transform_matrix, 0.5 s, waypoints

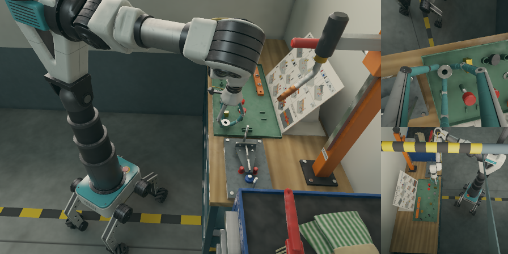R 315 -504 810, 7 7 -99, 97 -23 6, 34, tips 0 -22 199, 20 12 199, -21 13 199. Base. Camera -432 -735 1583, 61 33 -72, 49 -87 2
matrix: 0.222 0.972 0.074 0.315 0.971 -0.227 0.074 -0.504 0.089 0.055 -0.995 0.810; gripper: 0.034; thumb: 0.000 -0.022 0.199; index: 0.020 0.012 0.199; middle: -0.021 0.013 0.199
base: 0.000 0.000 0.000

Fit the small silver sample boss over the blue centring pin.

matrix: 0.300 0.951 0.080 0.295 0.950 -0.305 0.067 -0.520 0.088 0.056 -0.994 0.908; gripper: 0.019; thumb: 0.000 -0.007 0.195; index: 0.000 0.000 0.192; middle: -0.001 0.000 0.192
